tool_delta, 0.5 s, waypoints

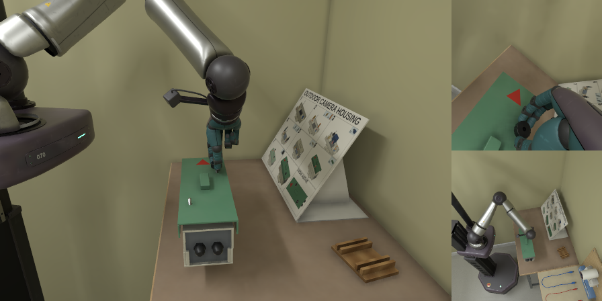R -22 285 675, 1 100 0, -10 0 99, 18, tips 15 30 124, 24 63 125, 7 63 125, -10 42 56, -22 42 51. Base. Camera 455, 0 35 93, 100 0 0

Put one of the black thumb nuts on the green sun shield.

R500500506500500502485t500510497i499494498m500495498r500499500l500500500 B500500500
